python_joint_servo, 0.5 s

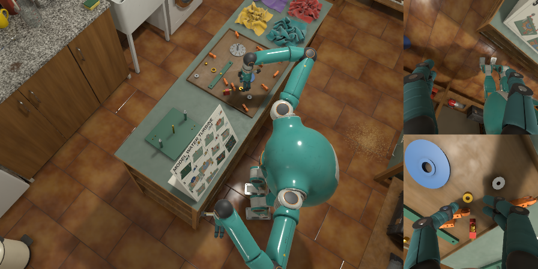R joints 107 143 -83 129 -71 84 82, 262 -491 69, 1 0 -100, -31 95 0, 44, tips 0 -31 145, 12 30 146, -12 30 146. L joints 117 100 -61 121 -63 104 -37, 387 311 170, -1 0 -100, 0 -100 0, 126, tips 0 75 145, 12 -74 147, -12 -74 147. Torso joints 380. Base. Camera 487 526 1520, 0 -42 -91, -100 -6 2
right.servo_j([1.876, 2.498, -1.456, 2.255, -1.241, 1.461, 1.429])
right.gripper.move(0.044)
right.move_thumb(0.000, -0.031, 0.145)
right.move_index(0.012, 0.030, 0.146)
right.move_middle(-0.012, 0.030, 0.146)
left.servo_j([2.046, 1.743, -1.061, 2.105, -1.091, 1.818, -0.643])
left.gripper.move(0.126)
left.move_thumb(0.000, 0.075, 0.145)
left.move_index(0.012, -0.074, 0.147)
left.move_middle(-0.012, -0.074, 0.147)
torso.move(0.380)
base.move(0.000, 0.000, 0.000)

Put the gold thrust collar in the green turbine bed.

right.servo_j([1.849, 2.473, -1.548, 2.255, -1.303, 1.360, 1.426])
right.gripper.move(0.034)
right.move_thumb(0.000, -0.025, 0.145)
right.move_index(0.012, 0.024, 0.146)
right.move_middle(-0.012, 0.024, 0.146)
